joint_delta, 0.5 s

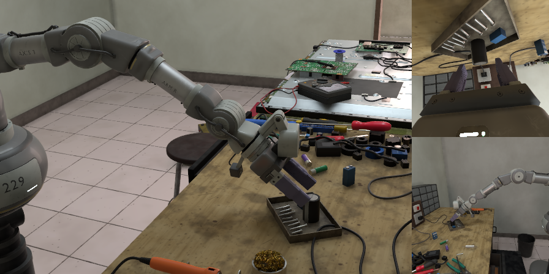R joints -17 74 -1 50 3 7 -2, 824 243 70, 72 22 -65, -29 96 0, 66. Torso joints 116. Camera 1290 -693 637, -56 73 -39, 80 59 -5

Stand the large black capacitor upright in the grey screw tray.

R500360503686499457499500
